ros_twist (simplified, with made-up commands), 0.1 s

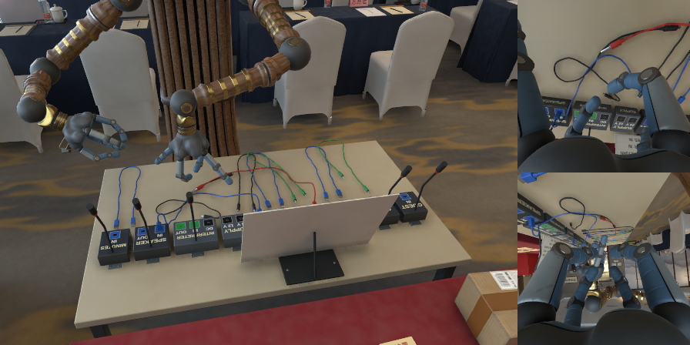R 550 -308 221, 3 83 -56, -61 46 65, 37, tips 0 -28 179, 29 0 179, 0 28 179, -29 0 179. L 634 -67 124, -1 1 -100, -82 57 1, 24, tips 0 22 163, 146 0 158, 0 -22 163, -146 0 158. Base. Camera 1773 -47 965, -79 15 -60, 19 98 0

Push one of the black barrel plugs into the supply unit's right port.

right_twist: {linear: {x: -0.057, y: -0.128, z: 0.005}, angular: {x: 0.32, y: -0.35, z: 0.31}}
right_gripper: {position: 0.037}
right_thumb: {thumb_x: 0.000, thumb_y: 0.000, thumb_z: 0.000}
right_index: {index_x: 0.000, index_y: 0.000, index_z: 0.000}
right_middle: {middle_x: 0.000, middle_y: 0.000, middle_z: 0.000}
right_ring: {ring_x: 0.000, ring_y: 0.000, ring_z: 0.000}
left_twist: {linear: {x: 0.005, y: -0.004, z: -0.003}, angular: {x: 0.00, y: 0.00, z: 0.00}}
left_gripper: {position: 0.024}
left_thumb: {thumb_x: 0.000, thumb_y: 0.000, thumb_z: 0.000}
left_index: {index_x: 0.000, index_y: 0.000, index_z: 0.000}
left_middle: {middle_x: 0.000, middle_y: 0.000, middle_z: 0.000}
left_ring: {ring_x: 0.000, ring_y: 0.000, ring_z: 0.000}
cmd_vel: {linear: {x: 0.000, y: 0.000}, angular: {z: 0.00}}
